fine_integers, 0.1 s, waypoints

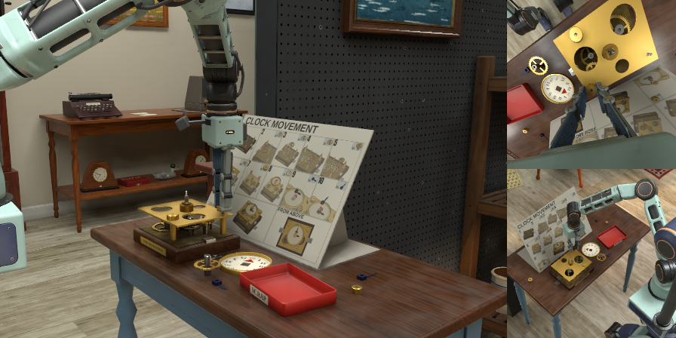R 539 120 109, 1 1 -100, 19 98 1, 23. Base. Camera -32 -847 395, 55 81 -19, 83 -56 1
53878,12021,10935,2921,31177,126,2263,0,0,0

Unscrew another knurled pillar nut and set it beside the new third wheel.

53810,11947,11535,3049,31193,168,1884,-66,-55,-1
